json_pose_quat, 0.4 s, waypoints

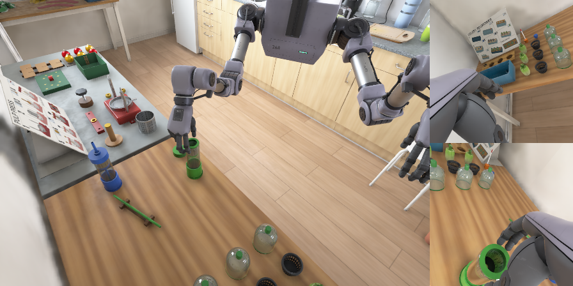R 682 -186 175, -14 8 -99, 98 16 -13, 60, tips 15 9 124, 24 84 125, 5 85 125, -11 40 66, -27 37 60. L 592 425 296, 0 0 -100, -100 0 0, 96, tips 15 12 123, 26 -105 124, 5 -106 125, -16 -106 122, -40 -102 103. Base. Camera 1183 151 762, -64 -31 -70, -43 90 0
{"right": {"position": [0.682, -0.186, 0.175], "rotation": [0.077, -0.648, -0.758, 0.017], "gripper": 0.060, "thumb": [0.015, 0.009, 0.124], "index": [0.024, 0.084, 0.125], "middle": [0.005, 0.085, 0.125], "ring": [-0.011, 0.040, 0.066], "little": [-0.027, 0.037, 0.060]}, "left": {"position": [0.592, 0.425, 0.296], "rotation": [0.000, -0.707, 0.707, 0.000], "gripper": 0.096, "thumb": [0.015, 0.012, 0.123], "index": [0.026, -0.105, 0.124], "middle": [0.005, -0.106, 0.125], "ring": [-0.016, -0.106, 0.122], "little": [-0.040, -0.102, 0.103]}, "base": [0.000, 0.000, 0.000]}

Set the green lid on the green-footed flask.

{"right": {"position": [0.686, -0.220, 0.190], "rotation": [0.060, -0.636, -0.769, 0.004], "gripper": 0.077, "thumb": [0.015, 0.000, 0.124], "index": [0.025, 0.093, 0.126], "middle": [0.005, 0.094, 0.125]}, "left": {"position": [0.593, 0.425, 0.296]}}
